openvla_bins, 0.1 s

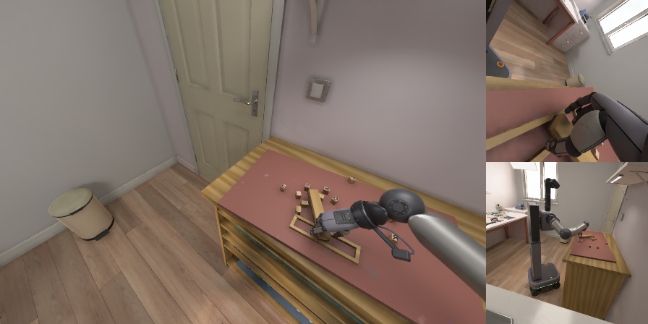R 234 207 488, 2 64 77, -100 -6 7, 34, tips 13 7 104, 13 71 105, 5 36 62, -8 34 55. Base. Head 0 40. Camera 1374, 0 -77 -64

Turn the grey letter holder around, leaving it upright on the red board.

128 129 130 128 128 128 93 128 132 128 128 124 128 128 128 128 128 128 128 128 128 128 128 128
